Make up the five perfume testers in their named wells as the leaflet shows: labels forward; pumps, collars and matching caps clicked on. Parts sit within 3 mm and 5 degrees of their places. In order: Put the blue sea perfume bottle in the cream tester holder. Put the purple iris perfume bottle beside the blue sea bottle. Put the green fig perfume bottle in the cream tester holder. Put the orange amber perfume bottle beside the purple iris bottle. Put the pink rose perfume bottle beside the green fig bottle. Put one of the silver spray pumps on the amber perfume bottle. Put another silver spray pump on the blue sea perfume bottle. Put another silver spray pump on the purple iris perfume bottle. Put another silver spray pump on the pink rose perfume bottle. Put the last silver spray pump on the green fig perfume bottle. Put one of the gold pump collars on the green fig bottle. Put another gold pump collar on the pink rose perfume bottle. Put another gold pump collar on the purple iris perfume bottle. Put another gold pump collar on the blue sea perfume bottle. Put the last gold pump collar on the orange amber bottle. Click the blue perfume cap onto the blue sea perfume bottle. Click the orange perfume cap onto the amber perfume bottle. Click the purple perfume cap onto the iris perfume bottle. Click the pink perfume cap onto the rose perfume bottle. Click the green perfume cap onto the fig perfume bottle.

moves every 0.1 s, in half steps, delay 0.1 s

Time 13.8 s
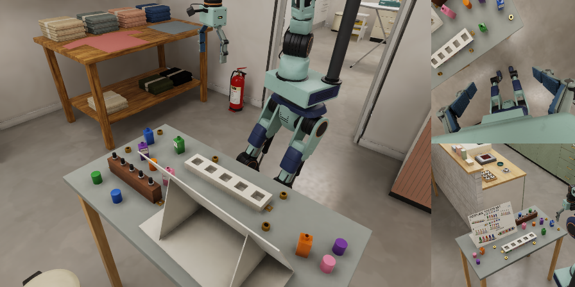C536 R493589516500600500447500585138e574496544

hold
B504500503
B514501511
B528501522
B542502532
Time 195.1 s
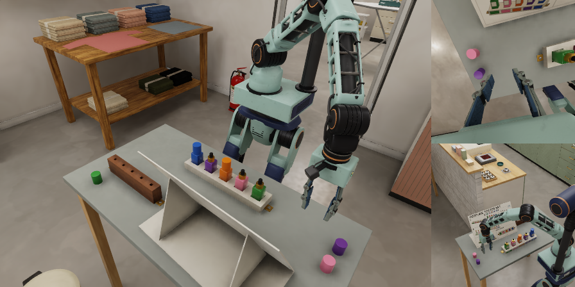C536 R567646377499600501424499565052e572529449

R560528447
R540530464
R520528482
R508524493
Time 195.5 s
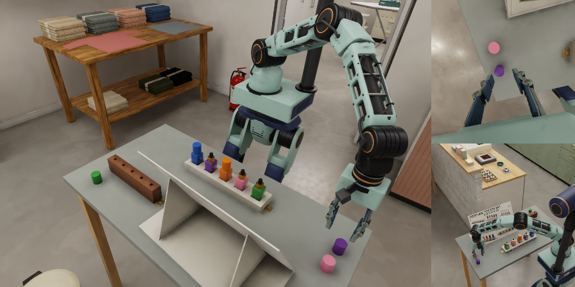C536 R582652363499600501424499565052e577542442

R500516498
R498508500
hold
hold
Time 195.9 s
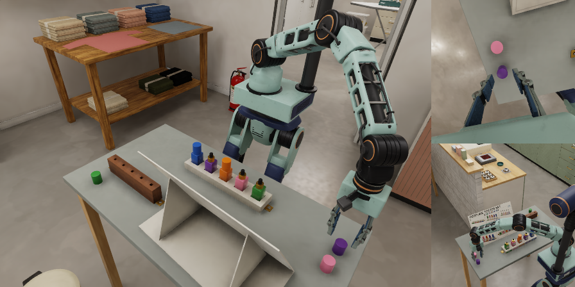C536 R583656363500600500424500565052e577545440

R500500500
hold
R500502500
R502514498
R505528497
R503538497
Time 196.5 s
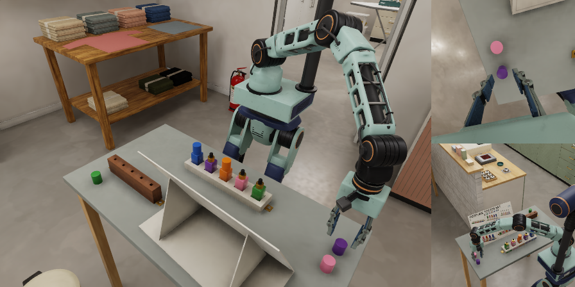C536 R583656363500600500424500565052e577545440

R500538498
R500528500
R500518500
R500508498
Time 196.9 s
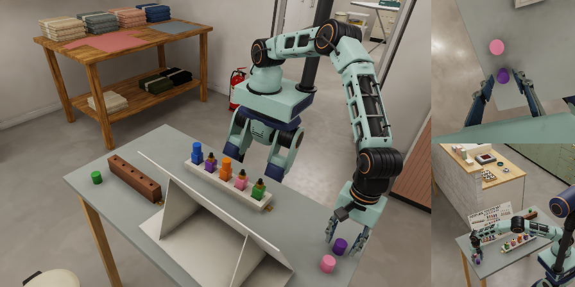C536 R584664362500600500424500565052e578550438

hold
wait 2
R500500502500500500466
hold
R500500500
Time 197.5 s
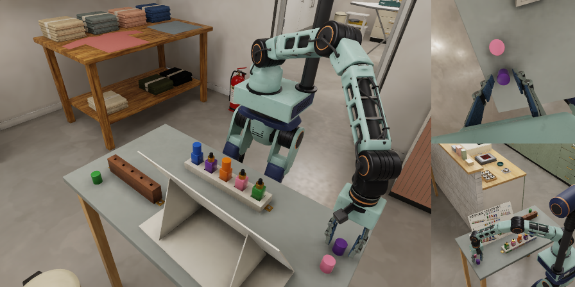C536 R584666362500600500424500565052e578551438

hold
hold
hold
hold
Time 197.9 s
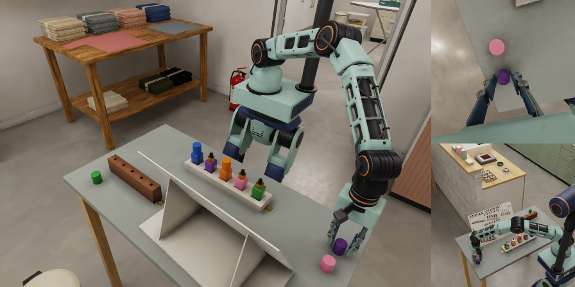C536 R584666362500600500424500565032e578551438

hold
hold
hold
R500488500
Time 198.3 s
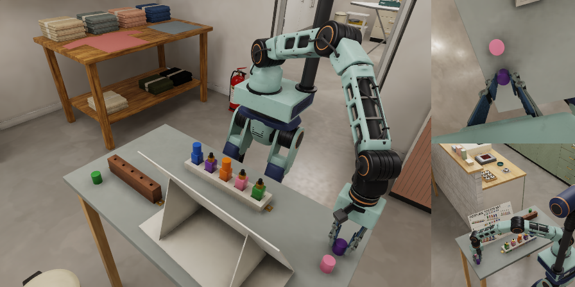C536 R584666362500600500424500565030e578551438

R500470500
R496448509e505466517
R489434524
R476436546
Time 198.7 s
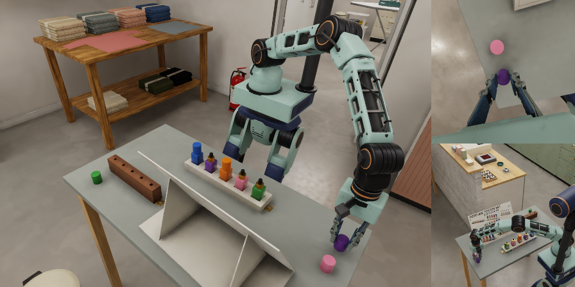C536 R583660363500600500424500565030e578546440

R460452571
R451472586
R446480591
R443484588
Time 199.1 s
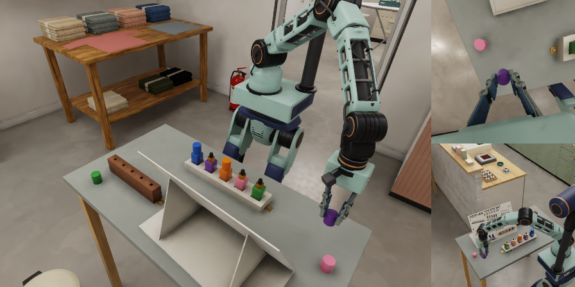C536 R576649377500600499424501565030e575528450

R439484585
R436484582
R432484582
R428484579
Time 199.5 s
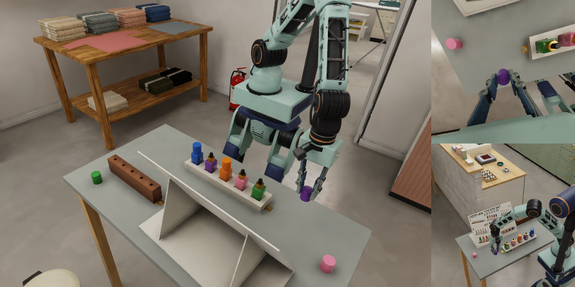C536 R563645396500600499424501565030e568515461

R425484574
R422484569
R420486567e470474537
R415486564
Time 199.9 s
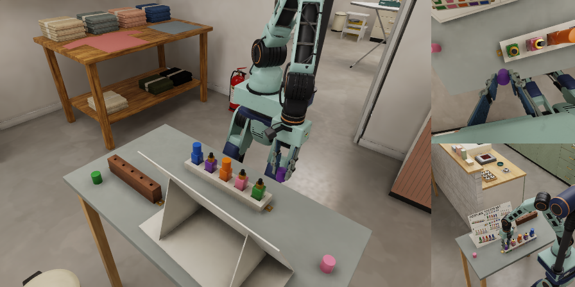C536 R549642411500600499424501565030e559506472

R414484559
R411484555
R407484552
R406484548
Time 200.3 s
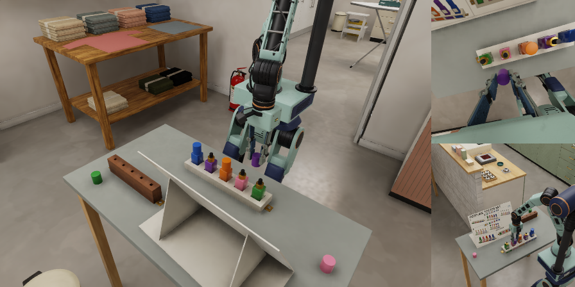C536 R531638425501600499424501565030e551501480

R405484545
R401488540
R400492536
R414506529
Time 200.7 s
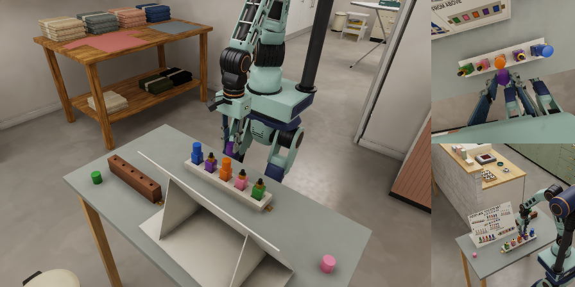C536 R510635436501600499424501565030e543500484

R442524521
R469534510
R489530502
R498522500
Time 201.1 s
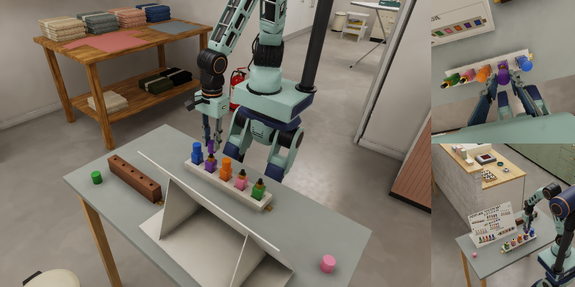C536 R494638442501600500424501565030e537502480

R500512500
R500506500
hold
hold
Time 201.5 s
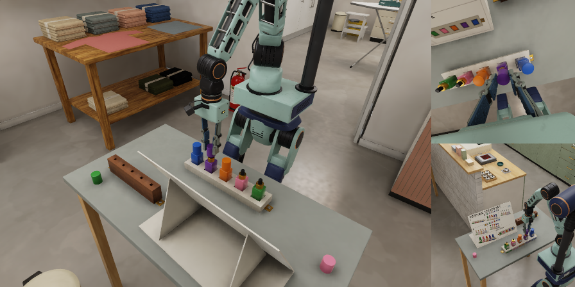C536 R493642442500600500424500565030e536503478

hold
R502502498
R503506497
R501510496
R500510498
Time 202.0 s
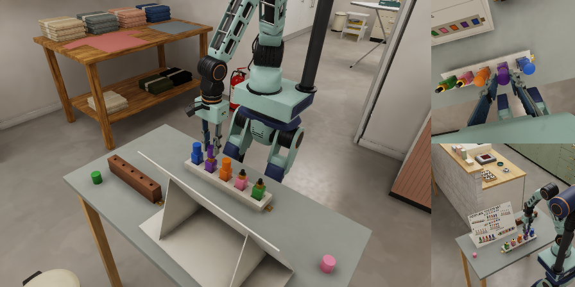C536 R494643442500600500424500565030e535504477

R500508500
R500510500
R500510500
R500510500
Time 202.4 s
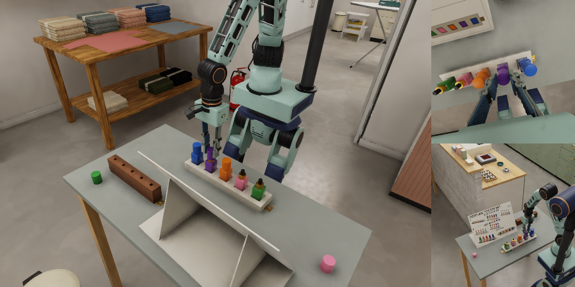C536 R493645441500600500424500565030e535505475

R500510500
R500510500
R500510500
R500510500
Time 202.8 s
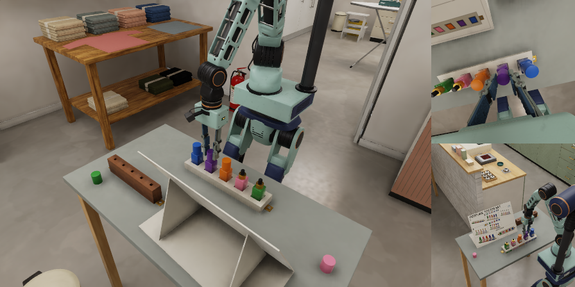C536 R493647441500600500424500565030e534506474

R500510500
R502514500
R502518500
R502522500
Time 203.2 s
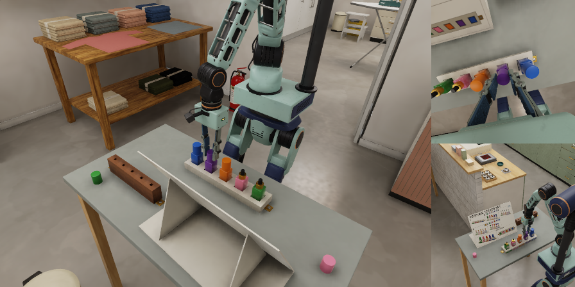C536 R493648441500600500424500565030e533506473

R498502498
R500502500
hold
hold
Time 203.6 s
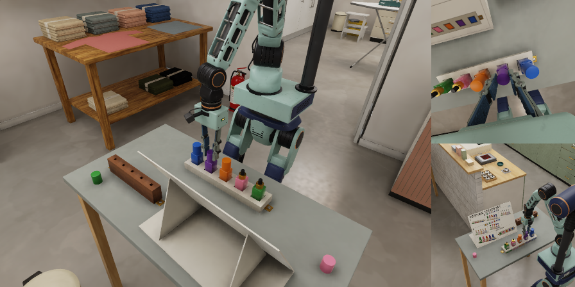C536 R493648441500600500424500565030e533506473

hold
hold
R502502500500500500523
hold
hold
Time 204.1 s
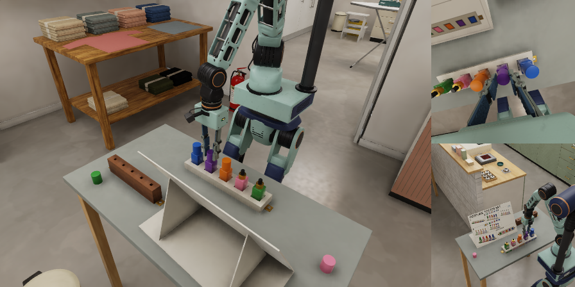C536 R493648441500600500424500565033e533506473

hold
hold
hold
R500496500
R500480500
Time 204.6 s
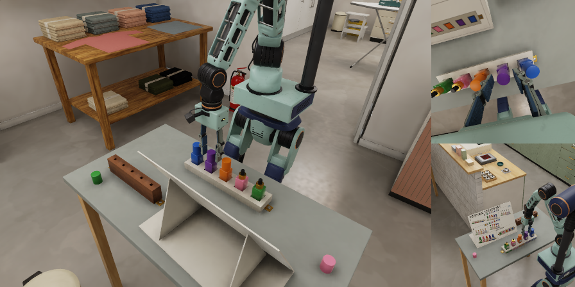C536 R493648441500600500424500565053e533506473

R500460498
R511442486
R527436471
R546460446
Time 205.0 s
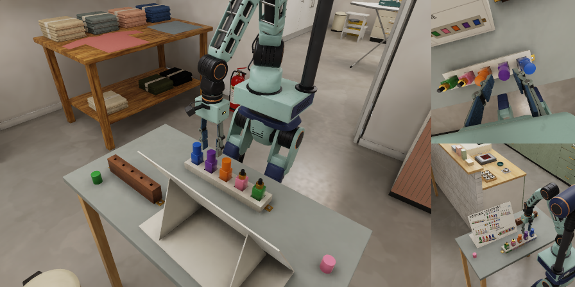C536 R494640440500600500424500565053e537503479

R562490427
R573510415
R575514416
R575516416
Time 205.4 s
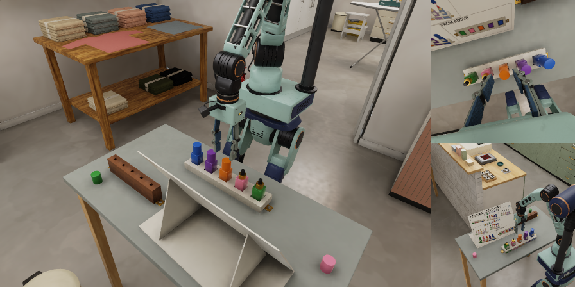C536 R507636426500600500424500565053e543503476

R571516417
R573516417e537530453
R573514417
R573514415
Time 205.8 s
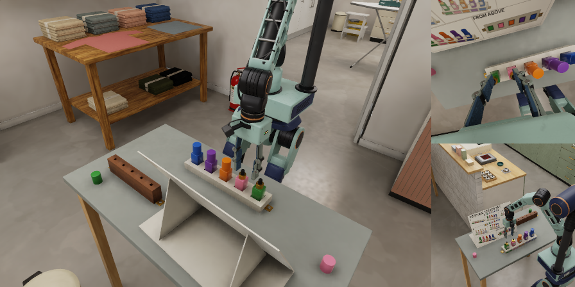C536 R522639407500600501424499565053e550509465

R573516417
R573516417
R573516415
R571514417
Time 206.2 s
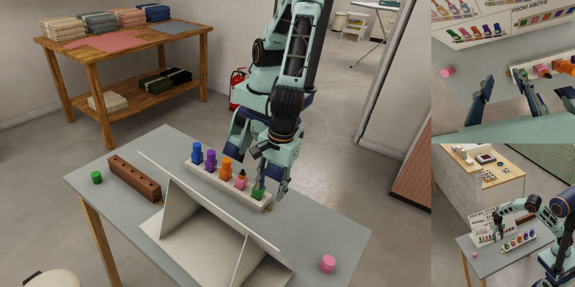C536 R538642388500600501424499565053e558518455

R573516415
R573516415
R571516417
R571516417
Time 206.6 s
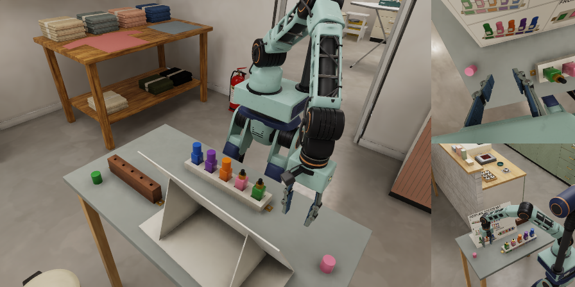C536 R554646370500600501424499565053e564531445

R570518419
R557524432
R539528453
R519528476
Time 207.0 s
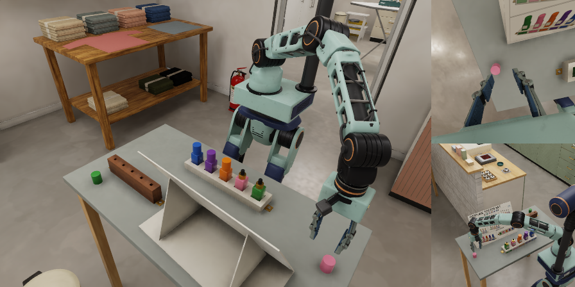C536 R568650353499600501424499565053e568550435

R506524491
R498516498
R498510500
R500506500
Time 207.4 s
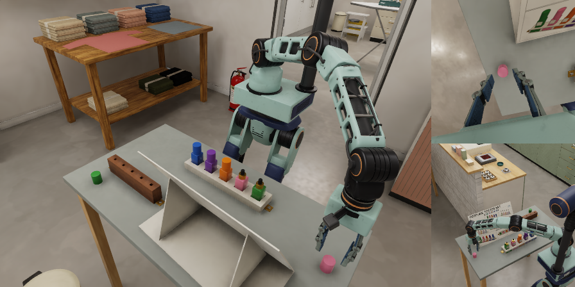C536 R571655350500600500424500565053e568557433

hold
hold
hold
R502514500
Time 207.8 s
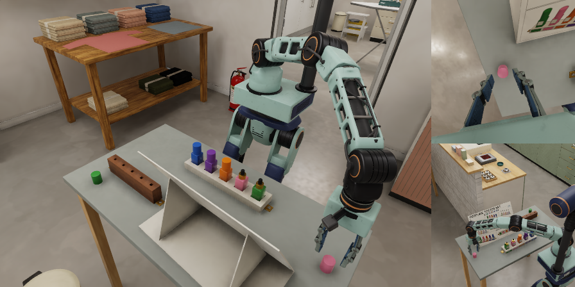C536 R571656350500600500424500565053e568557433

R502528502
R502538502
R500536500
R500530500
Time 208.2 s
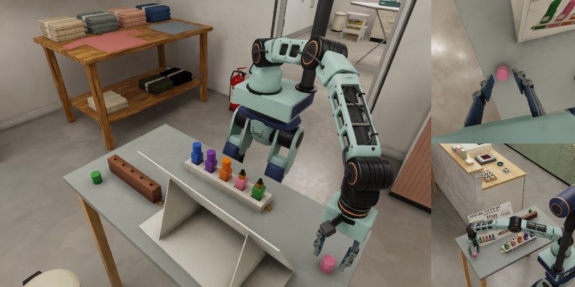C536 R571662350500600500424500565053e569559432

R500518500
R500506500
R500502500
hold
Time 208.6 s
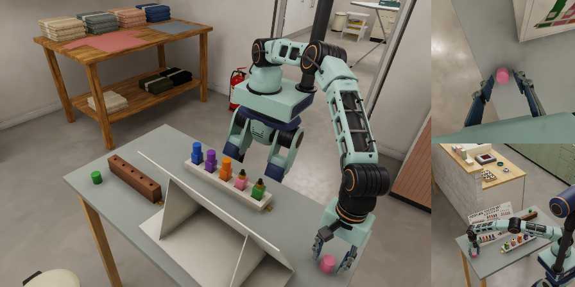C536 R571665350500600500424500565053e569562432

hold
R500500500500500500465
hold
hold
hold
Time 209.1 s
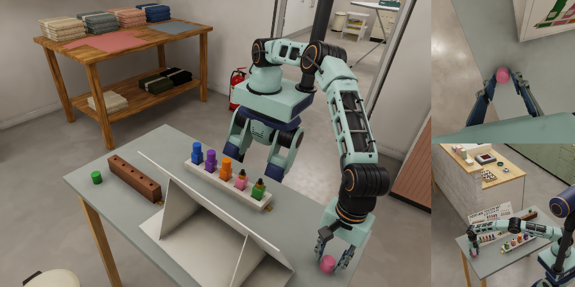C536 R571665350500600500424500565034e569562432

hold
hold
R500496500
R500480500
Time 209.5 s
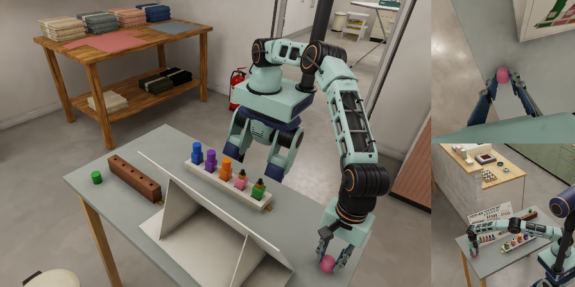C536 R571665350500600500424500565030e569562432

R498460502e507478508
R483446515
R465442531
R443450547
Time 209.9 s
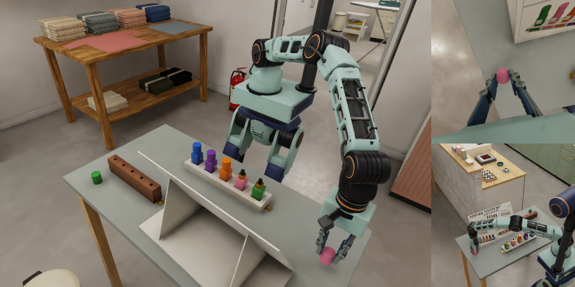C536 R570658351500600500424500565030e569556434

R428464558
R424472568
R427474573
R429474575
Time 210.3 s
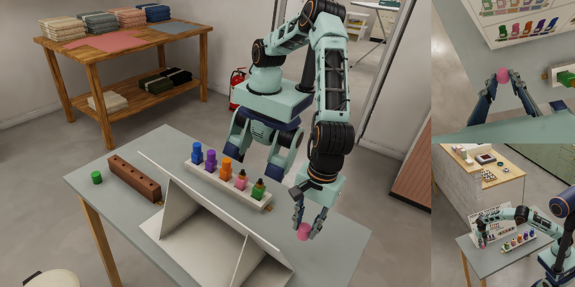C536 R556649363500600499424501565031e564537441

R433474576
R436474579
R440476579
R442476582e482450547
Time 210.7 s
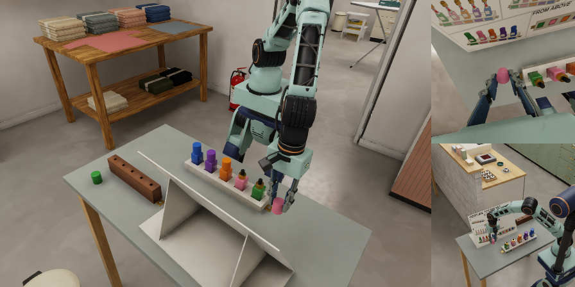C536 R541644381500600499424501565030e558522451

R443474586
R449474587
R450476590
R452480592
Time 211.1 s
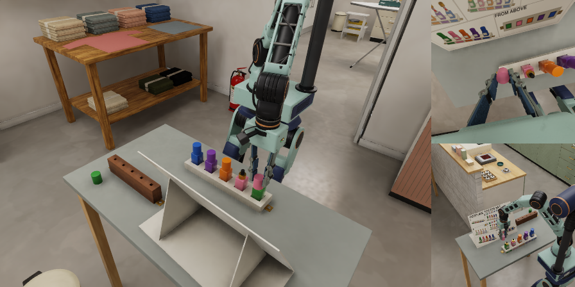C536 R529638399500600499424501565030e553511463

R459488587
R471508568
R483526541
R492532519
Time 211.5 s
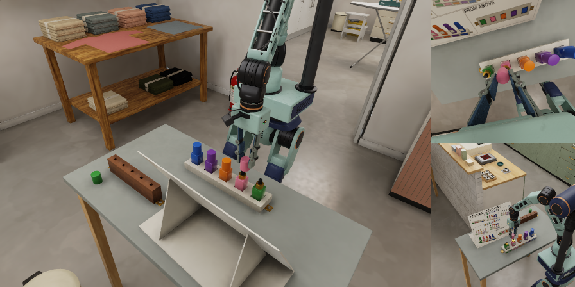C536 R520637419500600499424501565030e549504474

R497526503
R500516500
R500508498
hold
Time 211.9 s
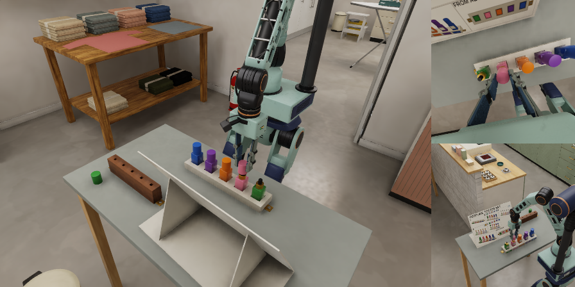C536 R520642420500600500424500565030e548506471

hold
R500500500
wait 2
R500504500
R500510498
R500512498
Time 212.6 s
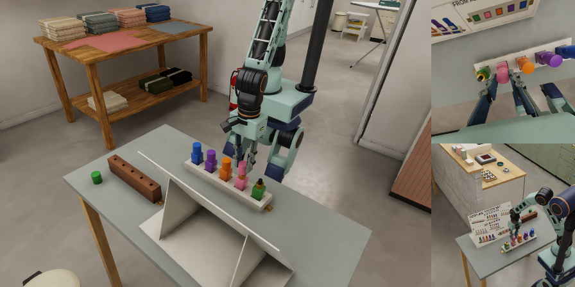C536 R520642420500600500424500565030e548506471

R500512498
R500510500
R500510500
R500512500
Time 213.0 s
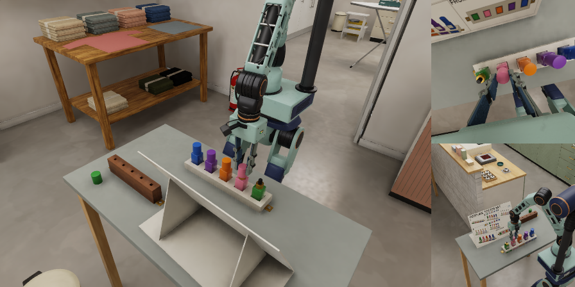C536 R520645420500600500424500565030e547507469

R500512500
R500510500
R500510500
R500512500
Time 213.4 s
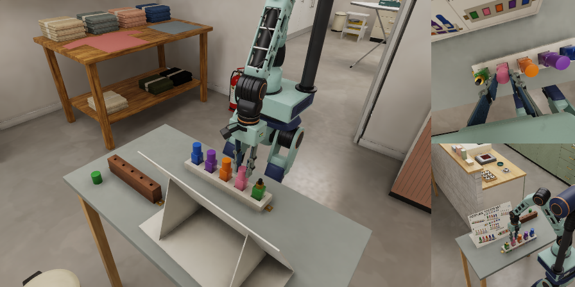C536 R520648420500600500424500565030e547508467

R500516500
R500520500
R500524500
R500502498
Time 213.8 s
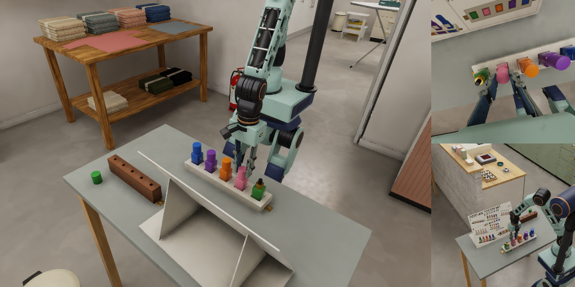C536 R520648420500600500424500565030e547509466

hold
R500502500
hold
hold
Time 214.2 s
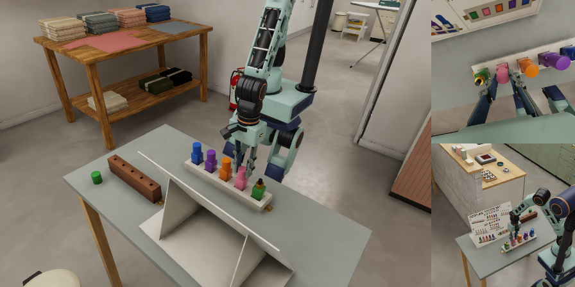C536 R520648420500600500424500565030e547509467

hold
R500500500
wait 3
R500500500500500500516
hold
hold
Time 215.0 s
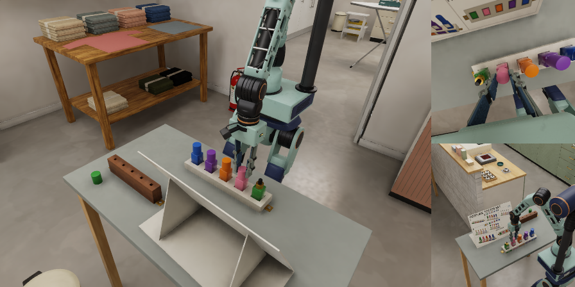C536 R520648420500600500424500565034e547508467

hold
R500498500
R500482500
R500464500
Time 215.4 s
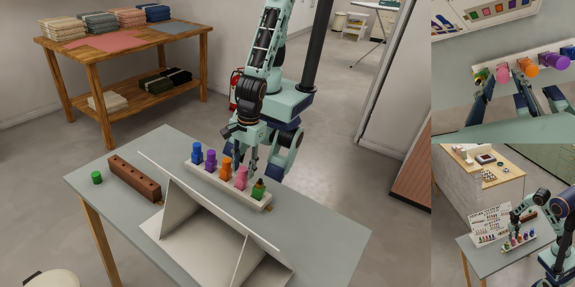C536 R520647420500600500424500565047e547508467

R500452500
R502450500
R502460500
R500472502
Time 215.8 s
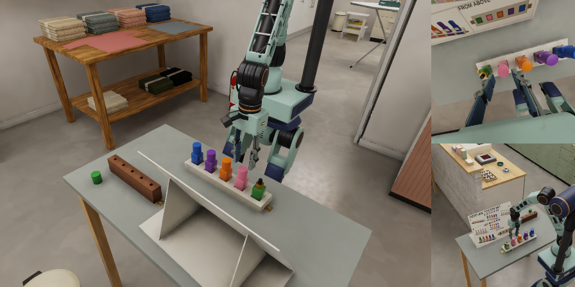C536 R520638420500600499424500565047e548504474

R500486500
R500492500
hold
hold
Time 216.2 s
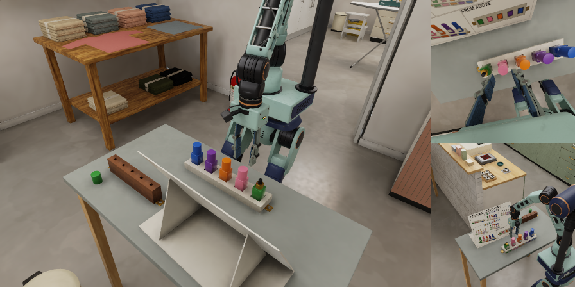C536 R520634420500600500424500565047e548503477

hold
B504498500
B514493500
B525487500
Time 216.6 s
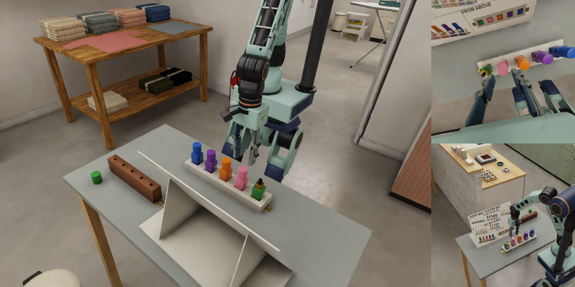C536 R519634419500600500424500565047e548503476

B530485500
B523489500
hold
hold
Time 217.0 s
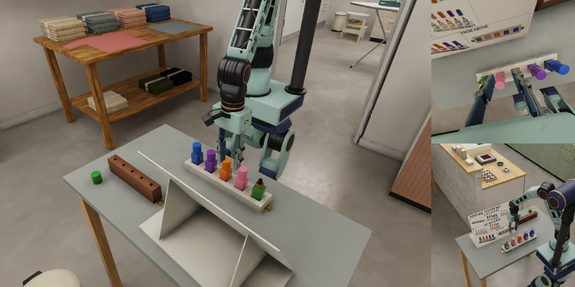C536 R507634414500600500424500565047e537503472

hold
hold
hold
hold
